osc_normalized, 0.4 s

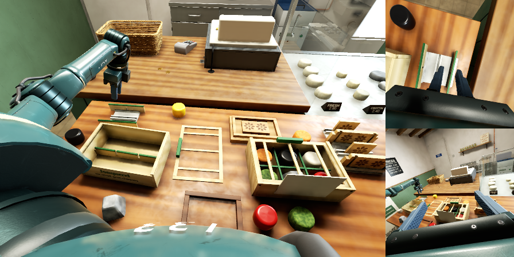R 379 -344 1208, 63 77 -7, 77 -63 -5, 110. L 477 604 968, -13 27 -95, 91 41 -1, 28. Base. Head 30 46. Camera 100 40 1399, 60 35 -72, 50 -87 0

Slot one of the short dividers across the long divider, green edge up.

[0.000, 0.000, 0.000, 0.000, 0.000, 0.000, -1.00, 0.040, 0.043, -0.002, -0.001, 0.004, 0.007, 0.49, 0.000, 0.000, 0.000, 0.000, 0.000]
